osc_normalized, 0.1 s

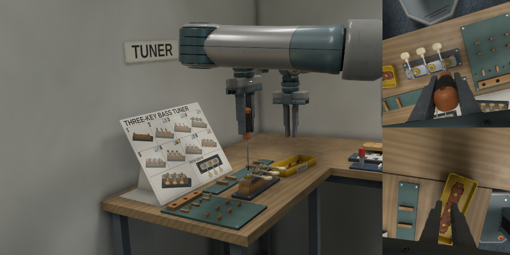R 475 -414 127, 0 0 -100, -99 14 0, 18. L 525 -62 214, 0 0 -100, 27 96 0, 33. Base. Camera 66 1153 475, 47 -86 -19, -88 -46 -6

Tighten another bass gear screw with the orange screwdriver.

[0.000, 0.000, 0.000, 0.000, 0.000, 0.000, 0.72, -0.003, -0.015, 0.004, 0.000, 0.002, 0.303, 0.64, 0.000, 0.000, 0.000]
